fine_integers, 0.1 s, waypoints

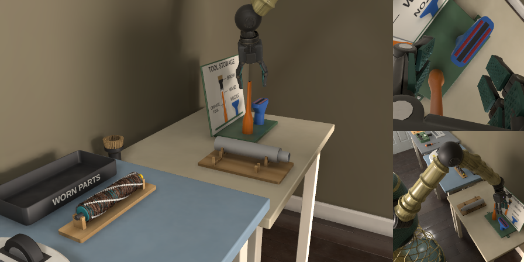R 720 -446 946, -3 -31 -95, -96 -25 11, 70. Camera 421 852 1230, 35 -87 -34, -93 -37 -1
72024,-44550,94555,22821,-17259,2454,6983

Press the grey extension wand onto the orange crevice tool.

73051,-43071,96555,24794,-14494,1923,6986
